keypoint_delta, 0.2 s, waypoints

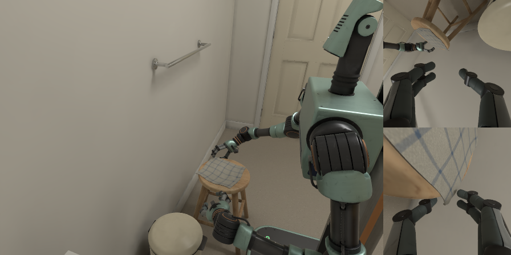R 162 862 1248, -78 58 -24, -55 -82 -17, 38, tips 0 -28 146, 12 27 146, -12 27 147. L 92 709 720, -8 42 90, -85 45 -28, 45, tips 0 32 145, 12 -31 147, -12 -30 147. Camera 1311, 0 47 89, 100 -1 0

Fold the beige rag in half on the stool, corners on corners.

R500500500497497500502504501t500504500i500496500m500495500 L500500500496502499504498501t500500500i500500500m500500500
